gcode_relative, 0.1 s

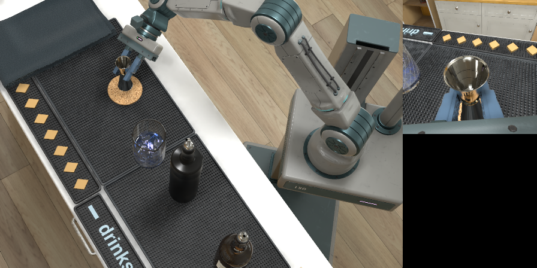R 21 -623 121, 79 -34 -51, -40 -92 0, 25. Camera 793 -346 1571, -41 -2 -91, -20 98 7

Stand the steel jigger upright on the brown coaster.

G91 G1 X-0.6 Y-0.2 Z-7.6 A0.0 B0.0 C0.0 S15.3
